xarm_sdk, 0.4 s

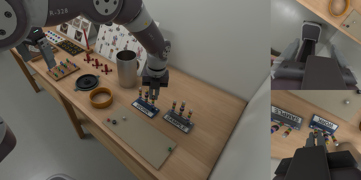R 507 -412 105, 0 0 -100, -26 97 0, 12. L 347 -54 293, 0 0 -100, 0 -100 0, 94. Base. Camera 50 -519 592, 66 27 -70, 37 -93 -1
right.set_servo_cartesian([506.6, -412.1, 104.8, -179.8, -0.1, -164.8])
right.set_gripper_position(108)
left.set_servo_cartesian([346.6, -53.6, 293.2, -179.9, 0.1, 0.0])
left.set_gripper_position(850)
base.move(0.0, 0.0, 0.0)

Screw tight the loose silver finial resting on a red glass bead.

right.set_servo_cartesian([506.4, -412.3, 104.3, -179.9, 0.1, -192.6])
right.set_gripper_position(243)
base.move(-0.2, 0.0, 0.0)
